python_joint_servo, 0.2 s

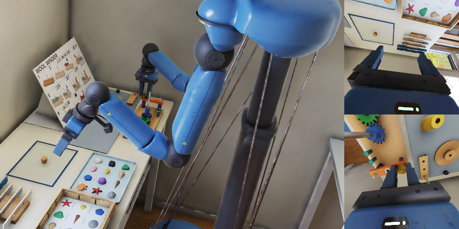R joints 36 4 100 0 -105 60, 388 -440 93, 0 0 -100, 99 -10 0, 28. L joints 13 2 129 6 -106 -10, 482 285 248, 43 0 -90, 0 100 0, 94. Torso joints 706. Base. Camera 31 1371 1071, 10 -86 -50, -97 -20 15
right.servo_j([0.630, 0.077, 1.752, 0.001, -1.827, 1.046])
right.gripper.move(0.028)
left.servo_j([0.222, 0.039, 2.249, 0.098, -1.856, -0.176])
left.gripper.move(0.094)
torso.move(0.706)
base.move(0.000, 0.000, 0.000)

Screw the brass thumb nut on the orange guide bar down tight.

right.servo_j([0.629, 0.074, 1.750, -0.001, -1.822, 1.544])
right.gripper.move(0.000)
